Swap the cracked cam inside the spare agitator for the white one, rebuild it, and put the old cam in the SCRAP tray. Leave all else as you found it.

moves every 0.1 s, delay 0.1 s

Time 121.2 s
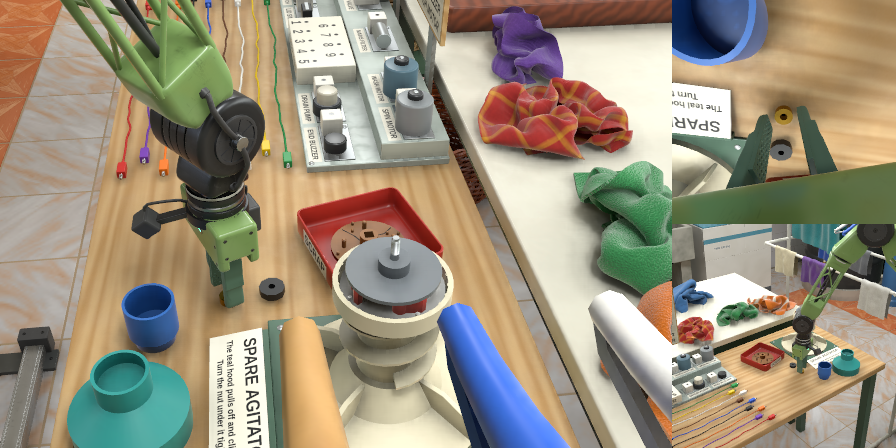C539 R468667414500600500450500587032e428504373

R500506500
hold
hold
R500499500500500500485
hold
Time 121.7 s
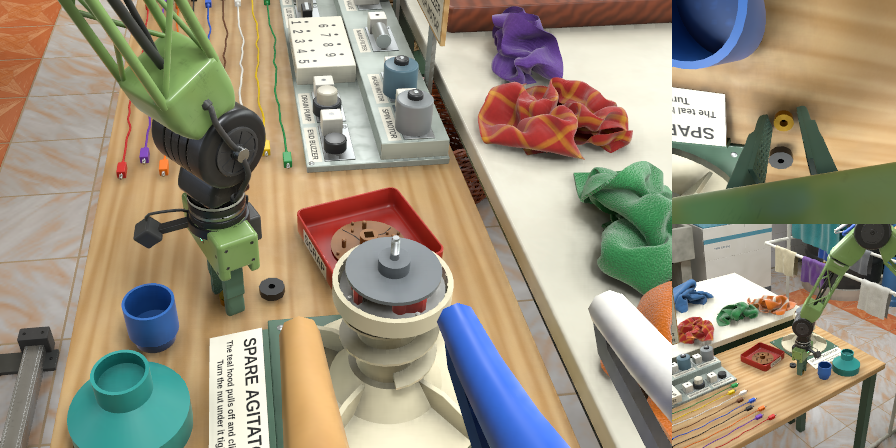C539 R468670414500600500450500587032e429505374

hold
hold
hold
hold
R500490500
R502478499
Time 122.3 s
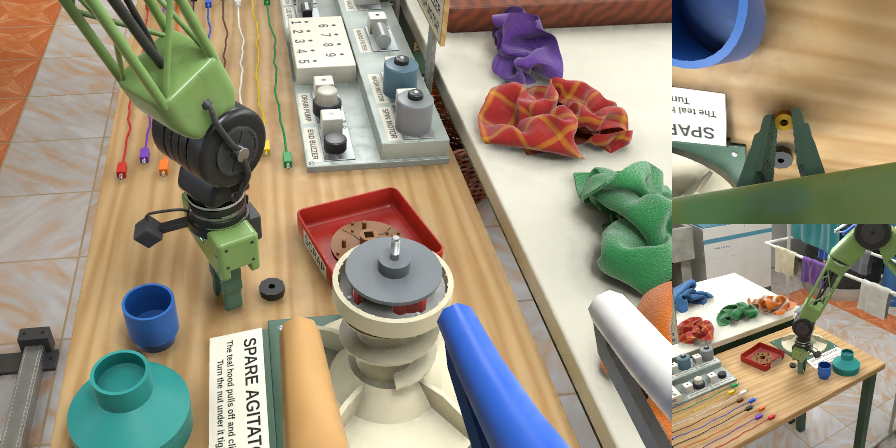C539 R468670414500600500450500587020e428504373

R509466493
R518460486
R525455481
R529454479
R530455478
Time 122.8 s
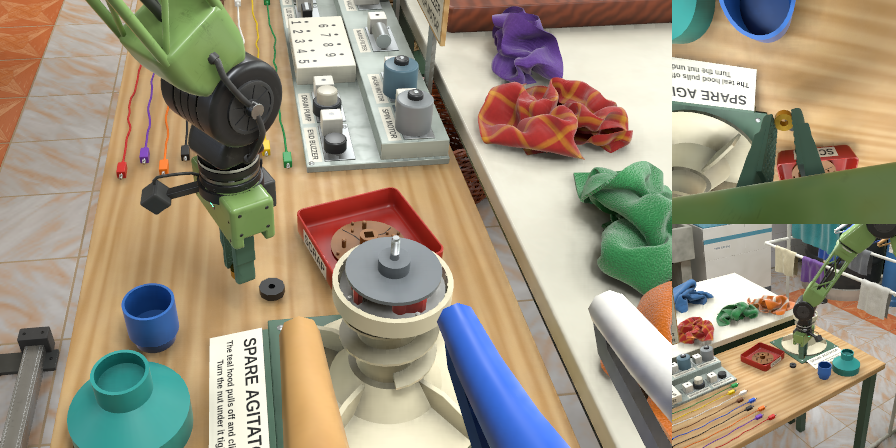C539 R474652409500600500450500587020e425495362

R530455477
R530455478
R531455478
R531456477
R533458475
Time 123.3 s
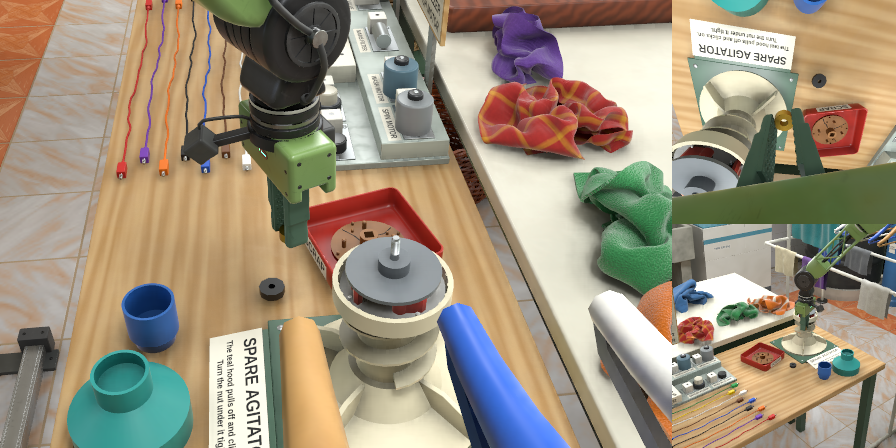C539 R490628397500600500450500587020e423485346

R536462473
R537468472
R537477473
R533487476
R520503485
